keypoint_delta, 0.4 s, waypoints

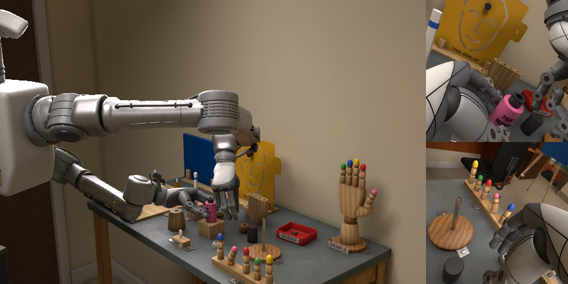R 52 605 1484, 18 98 -5, -29 1 -96, 34, tips 15 26 134, 25 76 136, 7 76 135, -11 43 72. L -22 628 1542, 75 42 -51, -56 0 -83, 24, tips 15 -29 133, 26 -69 135, 6 -70 135, -11 -47 60. Base. Camera 1521, 0 25 97, 100 2 0

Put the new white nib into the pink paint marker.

R418482490493503486454503508t499500501r500500500 L500500500507499511491500488t497456480i496525489m500519492r500500500 B501500500
